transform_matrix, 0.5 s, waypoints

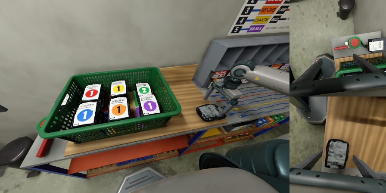R 359 -558 111, 0 -1 -100, 99 -13 0, 128. L 443 435 296, 0 0 -100, 99 -12 0, 128. Base. Head -18 46. Camera 129 -26 594, 66 -22 -72, -31 -95 0
right matrix: 0.130 0.992 0.001 0.359 0.992 -0.130 -0.005 -0.558 -0.005 0.002 -1.000 0.111; gripper: 0.128
left matrix: 0.119 0.993 0.000 0.443 0.993 -0.119 0.002 0.435 0.002 0.000 -1.000 0.296; gripper: 0.128
base: 0.000 0.000 0.000
head: -0.319 0.799

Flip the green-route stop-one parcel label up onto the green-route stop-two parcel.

right matrix: 0.130 0.991 0.002 0.357 0.991 -0.130 -0.005 -0.560 -0.005 0.003 -1.000 0.034
left matrix: 0.119 0.993 0.000 0.443 0.993 -0.119 0.001 0.435 0.001 0.000 -1.000 0.296
head: -0.316 0.800
